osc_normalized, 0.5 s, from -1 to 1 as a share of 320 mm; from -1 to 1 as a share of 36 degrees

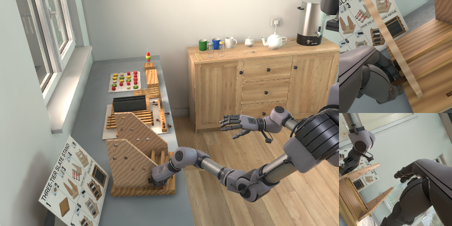R 597 -8 214, 64 57 -51, 2 66 75, 96, tips 15 -12 123, 26 105 124, 5 106 125, -16 106 122, -40 102 103. L 641 364 81, 18 -8 -98, -60 -80 -4, 8, tips 15 -36 124, 22 -59 125, 5 -59 125, -12 -43 56, -28 -40 51. Base. Camera -323 930 1083, 72 -48 -50, -58 -81 -6

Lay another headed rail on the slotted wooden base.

[0.000, 0.000, 0.000, 0.000, 0.000, 0.000, -1.00, 0.000, 0.000, 0.000, 0.000, 0.000, 0.000, 0.000, 0.000, 0.000, 0.000, 0.000, 0.000, 0.000, 0.000, 0.000, 0.016, -0.014, 0.000, 0.000, 0.000, 0.000, 1.00, 0.000, 0.000, 0.000, 0.000, 0.000, 0.000, 0.000, 0.000, 0.000, 0.000, 0.000, 0.000, 0.000, 0.000, 0.000, 0.000, 0.000, 0.000]
